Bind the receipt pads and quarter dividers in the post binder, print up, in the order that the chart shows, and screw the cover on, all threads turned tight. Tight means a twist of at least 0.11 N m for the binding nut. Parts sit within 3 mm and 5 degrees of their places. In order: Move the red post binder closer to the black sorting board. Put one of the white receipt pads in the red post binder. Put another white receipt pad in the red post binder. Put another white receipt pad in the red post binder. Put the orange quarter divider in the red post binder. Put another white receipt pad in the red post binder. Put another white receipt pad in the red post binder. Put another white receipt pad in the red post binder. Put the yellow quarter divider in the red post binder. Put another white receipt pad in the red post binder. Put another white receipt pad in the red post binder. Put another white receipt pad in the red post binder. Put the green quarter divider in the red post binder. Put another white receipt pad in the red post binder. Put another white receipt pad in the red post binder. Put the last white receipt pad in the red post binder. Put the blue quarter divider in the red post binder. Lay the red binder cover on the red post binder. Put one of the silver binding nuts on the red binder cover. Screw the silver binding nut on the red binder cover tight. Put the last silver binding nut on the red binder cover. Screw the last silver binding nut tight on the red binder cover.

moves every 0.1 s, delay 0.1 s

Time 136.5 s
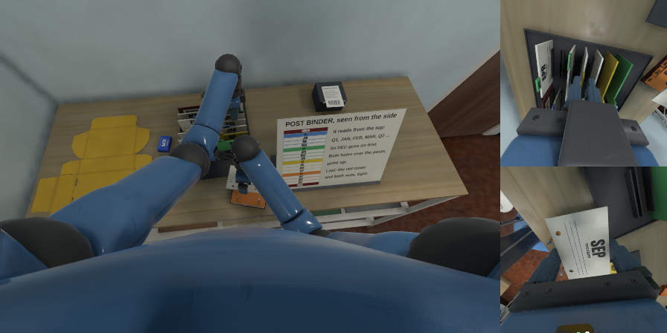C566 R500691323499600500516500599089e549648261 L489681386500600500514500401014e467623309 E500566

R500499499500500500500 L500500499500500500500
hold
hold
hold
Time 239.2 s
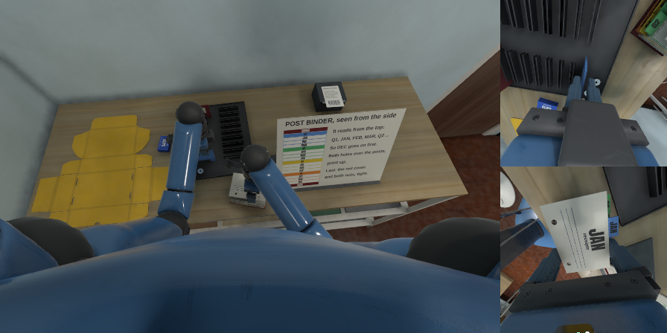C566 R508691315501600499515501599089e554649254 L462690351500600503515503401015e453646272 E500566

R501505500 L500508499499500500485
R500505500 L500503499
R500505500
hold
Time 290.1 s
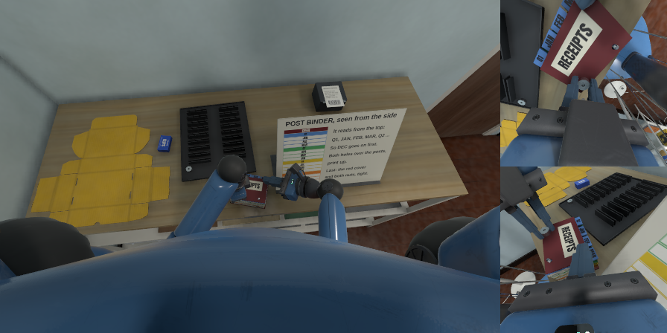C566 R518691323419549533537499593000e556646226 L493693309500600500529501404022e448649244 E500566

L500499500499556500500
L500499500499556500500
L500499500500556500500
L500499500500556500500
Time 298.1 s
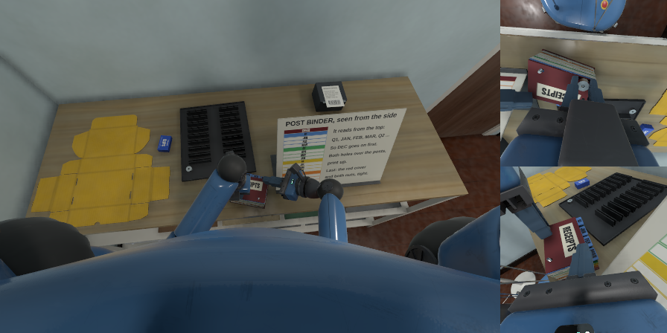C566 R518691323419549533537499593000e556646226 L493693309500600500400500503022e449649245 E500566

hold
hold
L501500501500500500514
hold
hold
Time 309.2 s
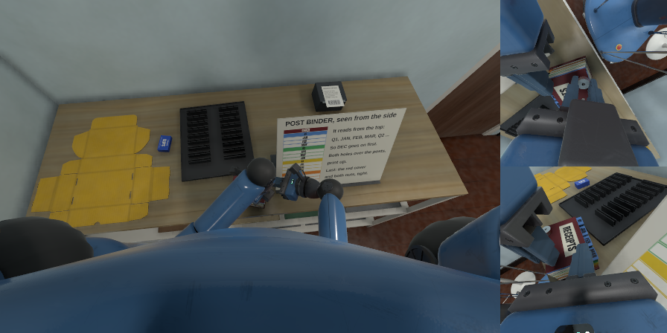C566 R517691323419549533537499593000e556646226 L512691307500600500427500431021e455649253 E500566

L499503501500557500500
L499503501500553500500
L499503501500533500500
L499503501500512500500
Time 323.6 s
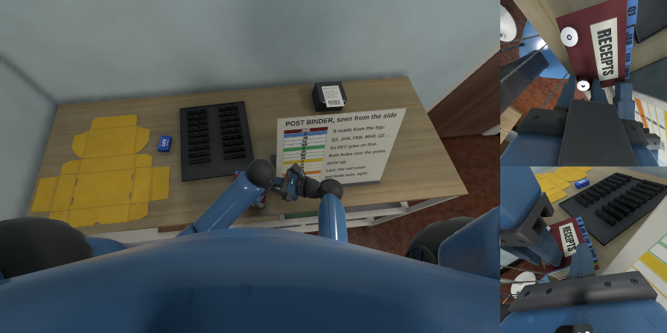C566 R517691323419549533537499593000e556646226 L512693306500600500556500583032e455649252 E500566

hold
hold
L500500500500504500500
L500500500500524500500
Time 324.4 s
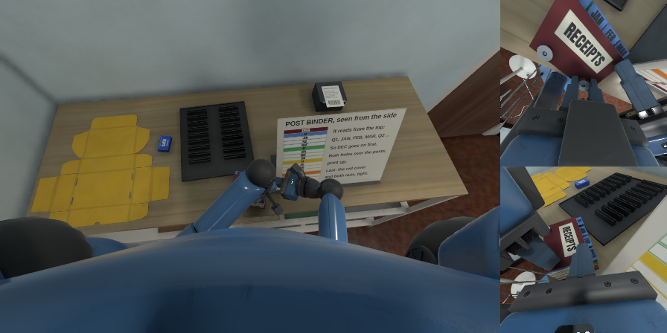C566 R517691323419549533537499593000e556646226 L512693306500600500596500529022e455649252 E500566

L500500500500556500500
L500500500500556500500
L500500500500556501500
L500500500500556501500
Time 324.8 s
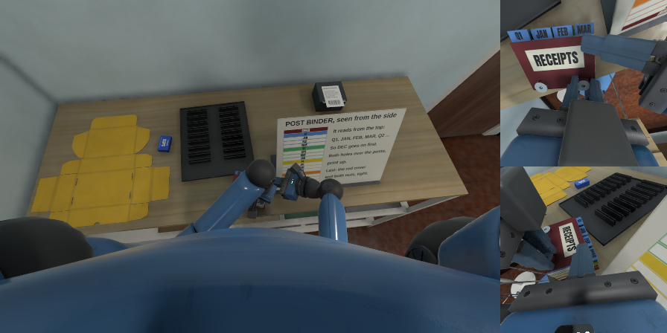C566 R517691323419549533537499593000e556646226 L512693306500600500590500456022e455649252 E500566

L500500500500556500500
L500500500500556500500
L500500501500557500500
L500500501500557500500
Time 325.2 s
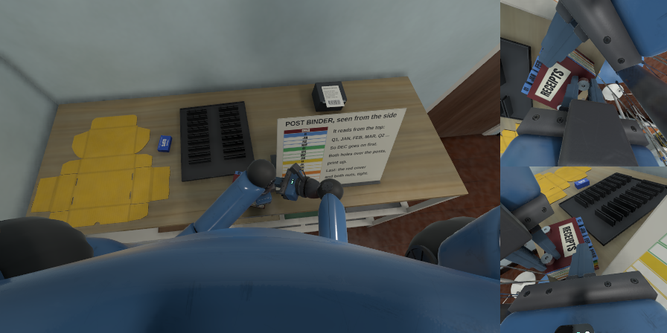C566 R517691323419549533537499593000e556646226 L512693306500600500515500401022e455649252 E500566

L500500501500556500500
L500500501500556500500
L500500501500556500500
L500500501500556500500
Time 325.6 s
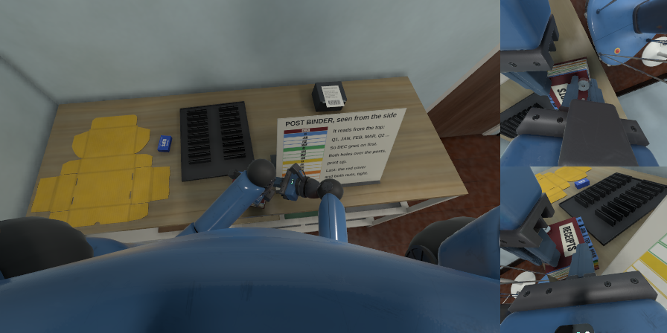C566 R517691323419549533537499593000e556646226 L512693306500600500435500424022e455649252 E500566

L500500501500557500500
L500500501500557500500
L500500501500552500500
L500500501500532500500
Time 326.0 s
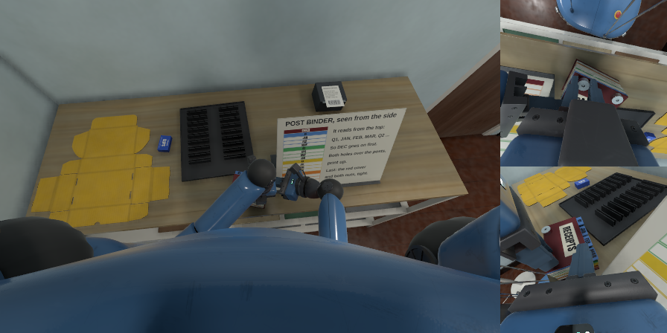C566 R517691323419549533537499593000e556646226 L512693306500600500400500499022e455649253 E500566

hold
L500500501500502500500
hold
hold
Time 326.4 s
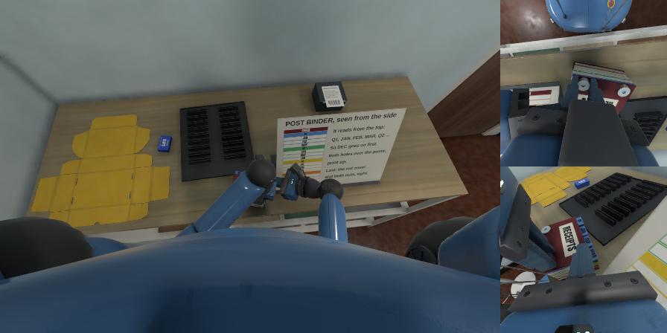C566 R517691323419549533537499593000e556646226 L512693306500600500402500518022e455649252 E500566

L500500501500500500510
hold
hold
hold
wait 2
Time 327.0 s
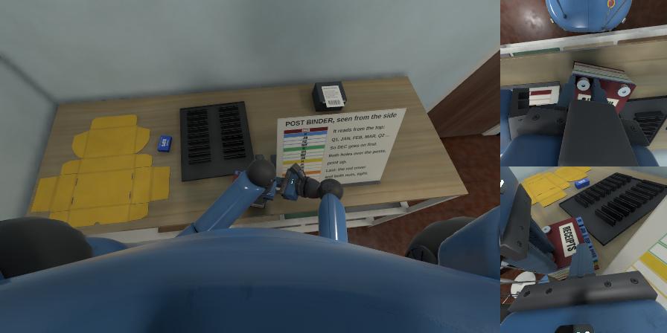C566 R517691323419549533537499593000e556646226 L512693306500600500402500518032e455649252 E500566

L500500500500496500500
L500500500500476500500
L500500500500455500500
L500500500500446500500
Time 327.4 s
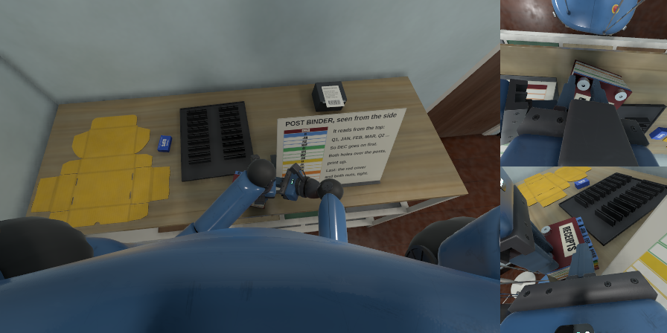C566 R517691323419549533537499593000e556646226 L512693306500600500400500493032e455649252 E500566

L500500500500444500500
L500500500500444500500
L500500501500443500500
L500500501500443500500
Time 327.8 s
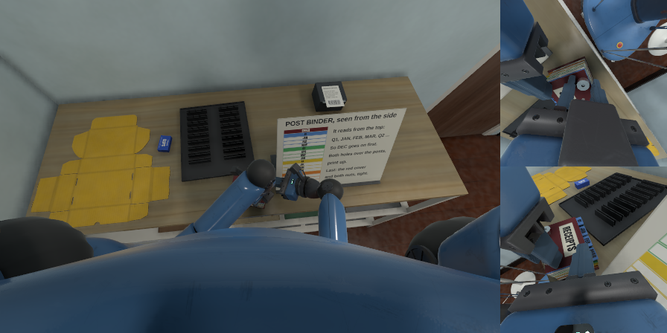C566 R517691323419549533537499593000e556646226 L512693306500600500440500420032e455649252 E500566

L500500500500444500500
L500500500500444500500
L500500501500444500500
L500500501500444500500
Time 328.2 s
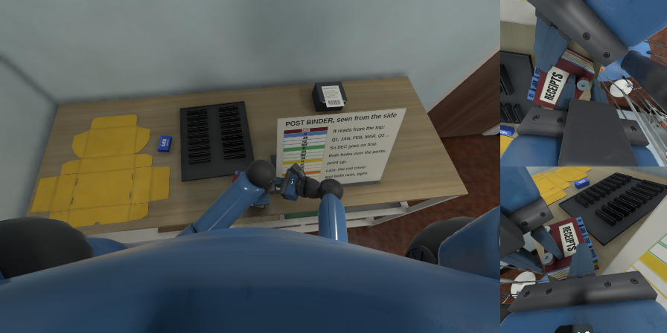C566 R517691323419549533537499593000e556646226 L512693306500600500521500402032e455649252 E500566

L500500500500443500500
L500500500500444500500
L500500500499444500500
L500500501499444500500
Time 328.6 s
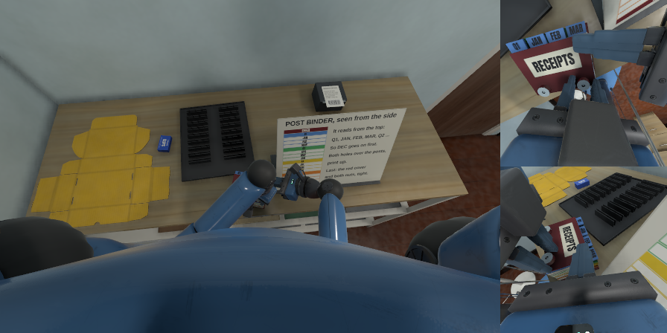C566 R517691323419549533537499593000e556646226 L512693306500600500588500452032e455649252 E500566

L500500501500444500500
L500500500500444500500
L500500500500444500500
L500500500500444500500
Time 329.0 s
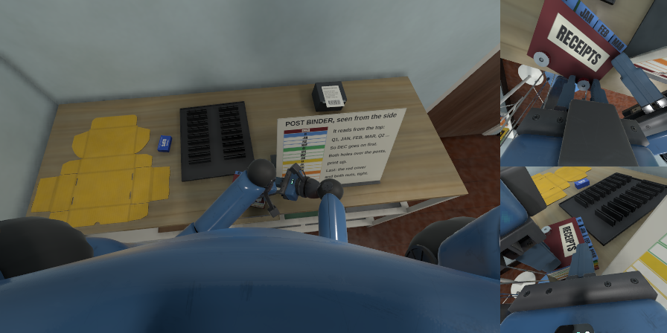C566 R517691323419549533537499593000e556646226 L512693306500600500594500535032e455649252 E500566

L500500500500447500468
L500500500500467500500
L500500501500489500500
hold
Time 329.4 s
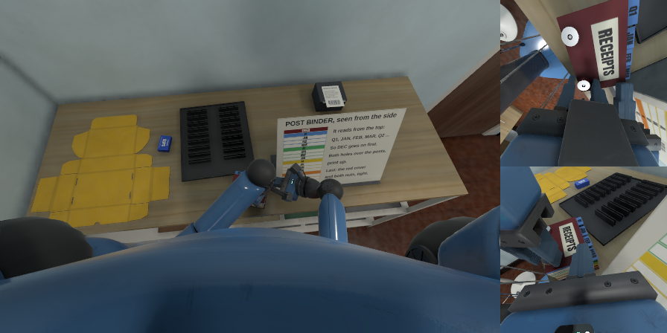C566 R517691323419549533537499593000e556646226 L512693306500600500556500583028e455649252 E500566

hold
hold
L500500500500504500500
L500500500500524500500
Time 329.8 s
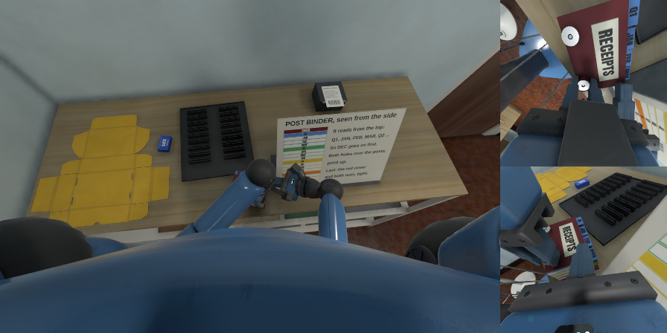C566 R517691323419549533537499593000e556646226 L512693306500600500556500583021e455649252 E500566

L500500500500545500500
L500501500500554500500
L500501500500556500500
L500501500500557500500
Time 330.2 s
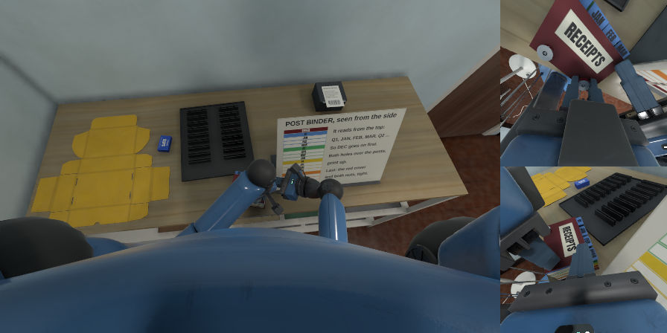C566 R517691323419549533537499593000e556646226 L512693306500600500596500529021e455649252 E500566

L500501500500556500500
L500501500500556500500
L500501500500556500500
L500501500500556500500
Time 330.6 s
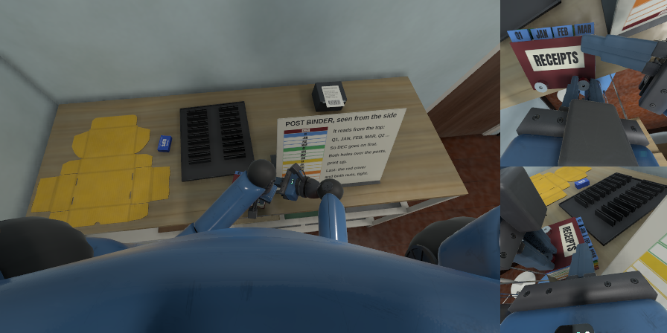C566 R517691323419549533537499593000e556646226 L512693306500600500590500456021e455649252 E500566

L500501500500557500500
L500501500500557500500
L500501500500556500500
L500501501500556500500
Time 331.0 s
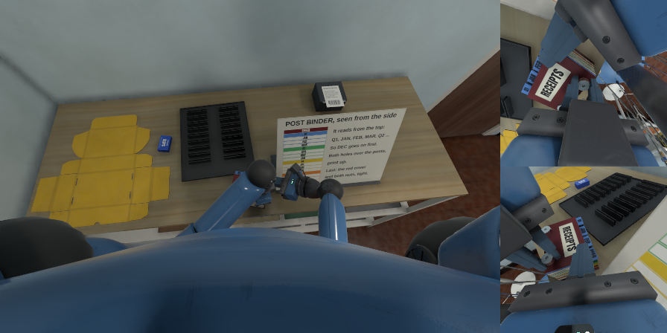C566 R517691323419549533537499593000e556646226 L512693306500600500515500401021e455649252 E500566

L500501501500556500500
L500501501500556500500
L500501501500556500500
L500501501500556500500
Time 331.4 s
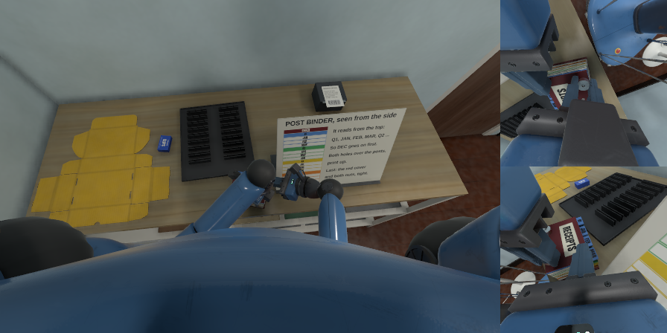C566 R517691323419549533537499593000e556646226 L512693306500600500443500418021e455649252 E500566

L500501501500556500500
L500501501500557500500
L500501501500553500500
L500501501500532500500
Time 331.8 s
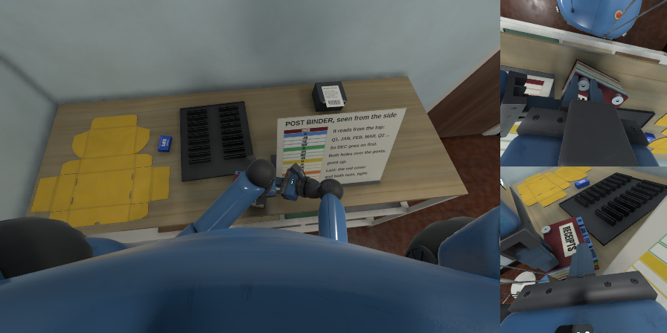C566 R517691323419549533537499593000e556646226 L512693306500600500400500499021e455649252 E500566

L500501501500511500500
hold
hold
L500501501500499500510
hold
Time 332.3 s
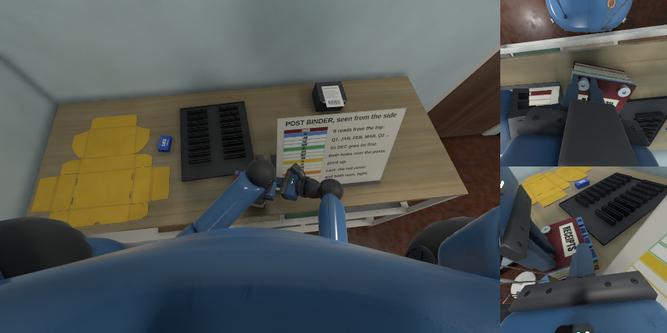C566 R517691323419549533537499593000e556646226 L512693306500600500402500519021e455649252 E500566

hold
hold
L500500500500496500500
L500499500500476500500
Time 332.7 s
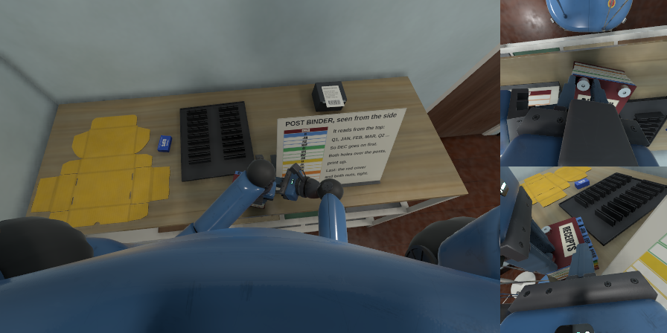C566 R517691323419549533537499593000e556646226 L512693306500600500402500518031e455649252 E500566

L500499500500455500500
L500500501500446500500
L500500501500444500500
L500500501500443500500
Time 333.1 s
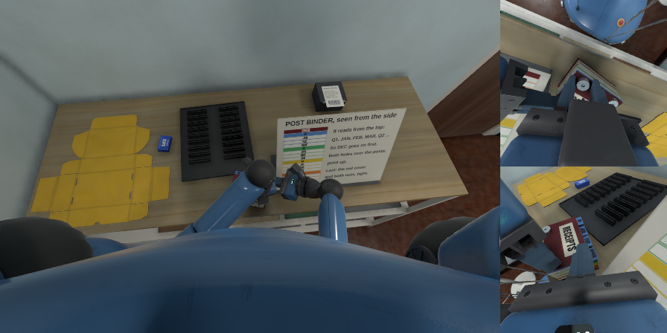C566 R517691323419549533537499593000e556646226 L512693306500600500407500462031e455649252 E500566

L500500500500444500500
L500500500500444500500
L500500500500444500500
L500500500500444500500
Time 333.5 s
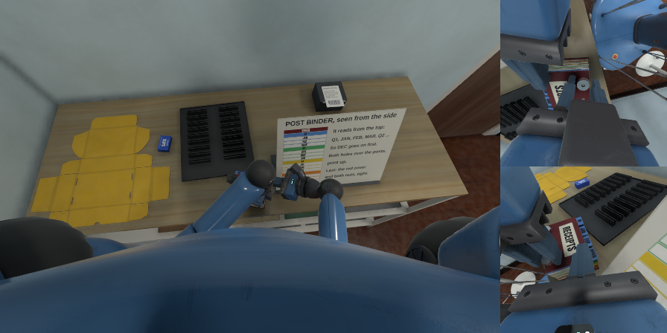C566 R517691323419549533537499593000e556646226 L512693306500600500468501405031e455649252 E500566

L500500501499444500500
L500500501499443500500
L500500500500443500500
L500500500500444500500
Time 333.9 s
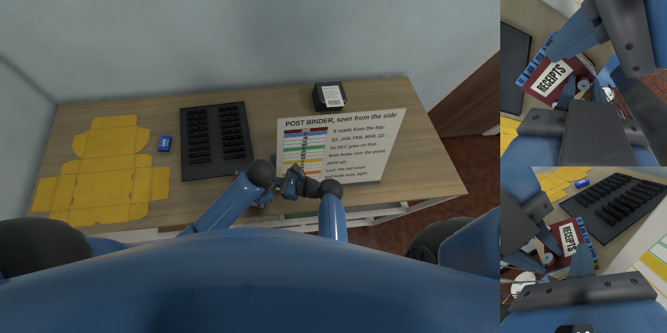C566 R517691323419549533537499593000e556646226 L512693306500600500541500409031e455649252 E500566

L500500500500444500500
L500500501500444500500
L500500501500444500500
L501500500500444500500
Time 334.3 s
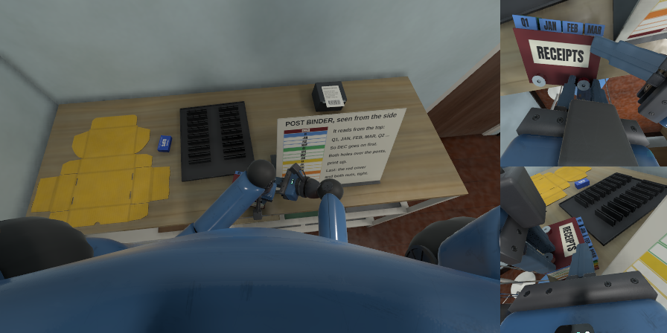C566 R517691323419549533537499593000e556646226 L512693306500600500598500483031e455649252 E500566

L501500500500444500500
L500500500500444500500
L499500501500447500469
L500500501500467500500
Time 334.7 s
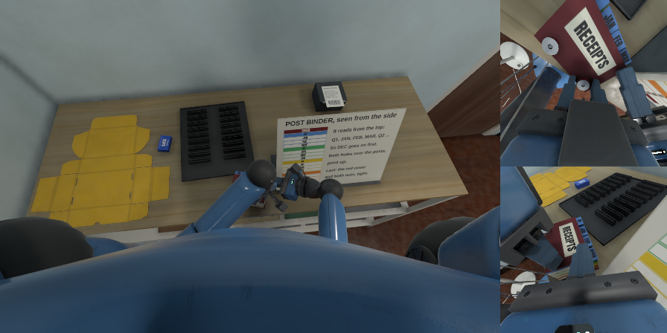C566 R517691323419549533537499593000e556646226 L512693306500600500578500563031e455649252 E500566

hold
L500500500
hold
hold
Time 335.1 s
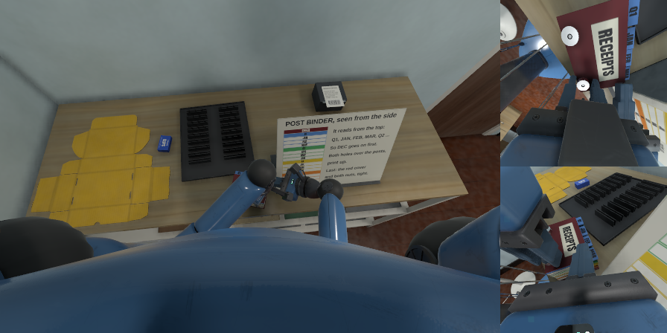C566 R517691323419549533537499593000e556646226 L512693306500600500556500583022e455649252 E500566

L500500500500504500500
L500500500500523500500
L500500500500545500500
L500500500500554500500
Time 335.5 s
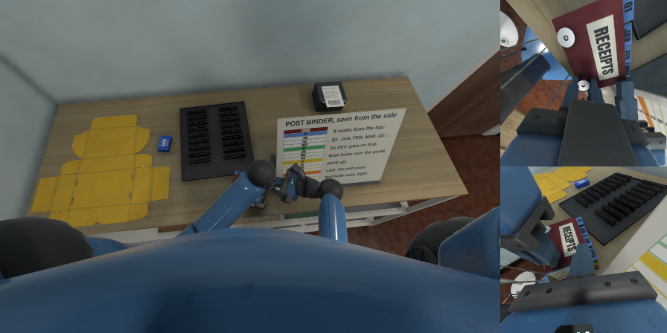C566 R517691323419549533537499593000e556646226 L512693306500600500568500573021e455649252 E500566

L500500500499556500500
L500500500499556500500
L500500500500557500500
L500500500500556500500
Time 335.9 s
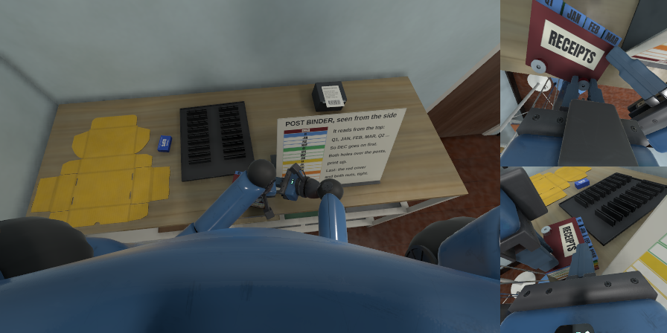C566 R517691323419549533537499593000e556646226 L512693306500600500600500498021e455649252 E500566

L500500500500556500500
L500500500500556500500
L500500500500557500500
L500500500500557500500
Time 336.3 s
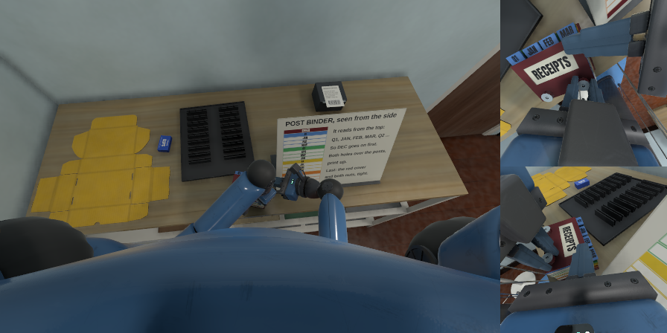C566 R517691323419549533537499593000e556646226 L512693306500600500564500423021e455649252 E500566

L500500500500556500500
L500500500500556500500
L500500500500556500500
L500500500500556500500
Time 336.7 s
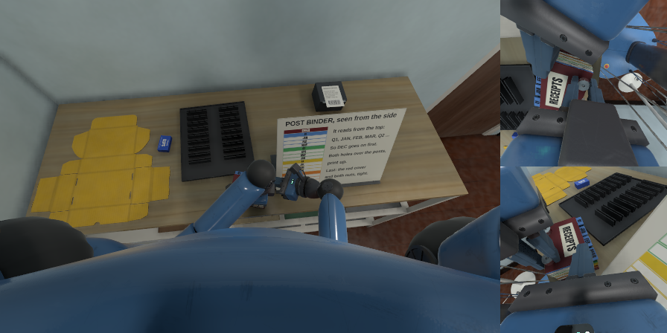C566 R517691323419549533537499593000e556646226 L512693306500600500483500401021e455649252 E500566

L500500501500556500500
L500500501500557500500
L500500501500557500500
L500500500500556500500
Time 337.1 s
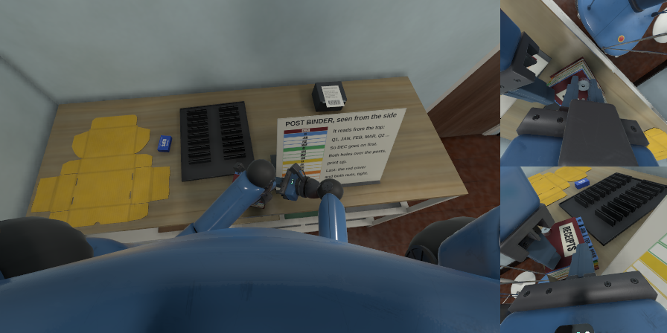C566 R517691323419549533537499593000e556646226 L512693306500600500414500448021e455649252 E500566

L500501500500553500500
L500501500500534500500
hold
hold
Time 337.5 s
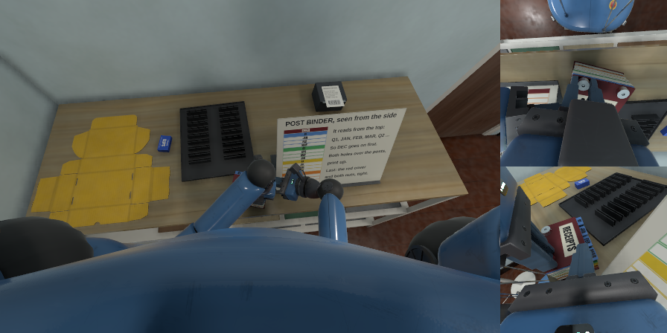C566 R517691323419549533537499593000e556646226 L512693306500600500401500516022e455649252 E500566

hold
hold
L500500500500501500513
hold
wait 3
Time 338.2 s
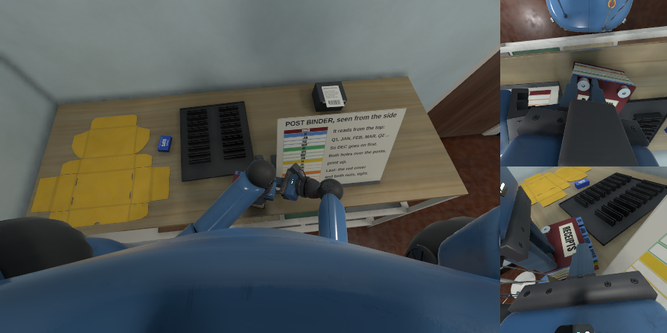C566 R517691323419549533537499593000e556646226 L512693306500600500401500517033e455649252 E500566

L500500501
R500502499 L500498501
R500499499 L500493501
R499495500 L500488501
R499490500 L500484500
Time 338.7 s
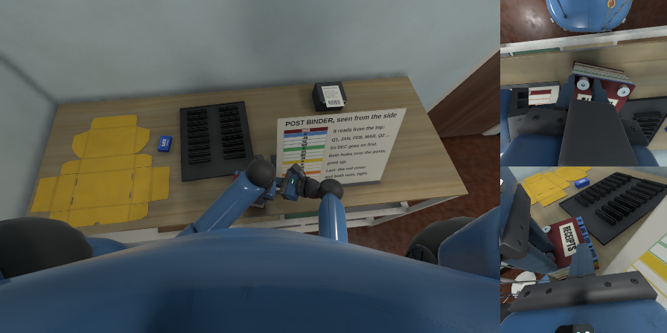C566 R518691323419549533538500593000e556646226 L512692306500600500402500518034e455649252 E500566

R503483500 L494483499502500500500
R509475500 L482485499505500499500
R514468500500500500540 L469487499508500498540
R517464500500500500540 L461489499511501498540
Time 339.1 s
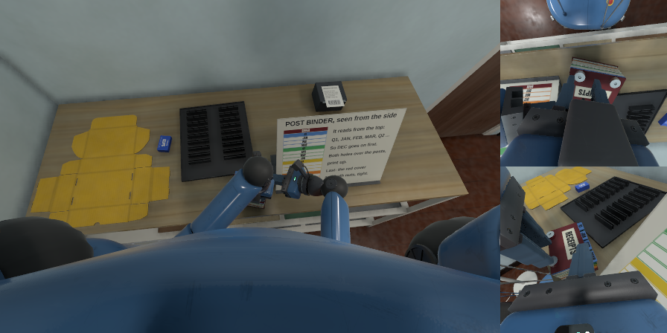C566 R519684323420550533538500593000e555646225 L508685306501600504402500518034e453649250 E500566

R518461501500500500540 L456490499512501498540
R520460501500499500540 L453490499513500497540
R521461501500499500540 L453491499513500498540
R521463501500500500540 L455492498513500498540
